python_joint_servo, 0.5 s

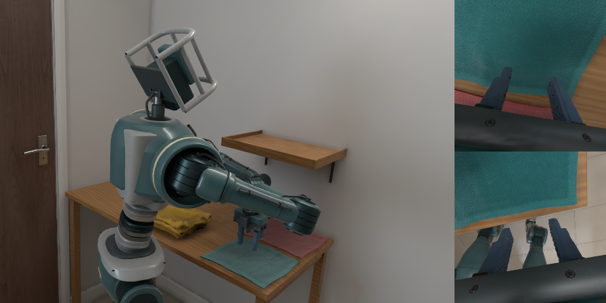R joints 71 23 -93 109 -110 85 61, 358 -36 128, -1 1 -100, 43 -90 -1, 50. L joints 70 26 -92 86 73 -79 -92, 471 98 92, -1 1 -100, -43 90 1, 49. Torso joints 470. Base. Camera -286 -1055 754, 45 86 -24, 89 -44 8
right.servo_j([1.231, 0.410, -1.630, 1.903, -1.921, 1.485, 1.071])
right.gripper.move(0.050)
left.servo_j([1.227, 0.453, -1.612, 1.505, 1.275, -1.377, -1.613])
left.gripper.move(0.049)
torso.move(0.470)
base.move(0.000, 0.000, 0.000)

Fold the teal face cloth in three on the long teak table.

right.servo_j([1.173, 0.399, -1.673, 1.857, -1.991, 1.429, 1.060])
left.servo_j([1.226, 0.244, -1.581, 1.124, 1.303, -1.354, -1.788])
